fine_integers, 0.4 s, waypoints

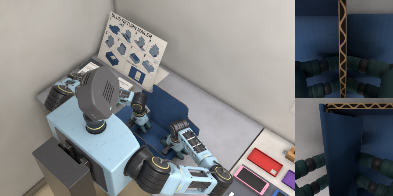R 389 -95 19, 0 6 -100, 3 100 6, 34, tips 19 -25 109, 19 25 110, -19 25 110, -19 -25 110. L 395 129 -2, 0 0 -100, 4 100 0, 0, tips 18 6 106, 19 -7 106, -19 -5 106, -19 7 106. Base. Camera -309 -546 1410, 48 43 -77, 66 -75 0
38867,-9511,1918,-414,-31382,-990,3378,1857,-2484,10943,1857,2515,10971,-1857,2532,10957,-1857,-2528,10954,39515,12865,-229,555,31401,-20,0,1837,557,10631,1857,-666,10629,-1857,-503,10597,-1857,686,10581,0,0,0

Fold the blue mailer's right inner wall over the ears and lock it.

38984,-9597,1402,-427,-31435,-64,3437,1857,-2566,10997,1857,2490,11012,-1857,2510,10948,-1857,-2537,10943,39279,12922,-1228,564,31446,-4,0,1827,-403,9892,1857,822,9453,-1857,1036,9280,-1857,-920,9342,-16,0,-4
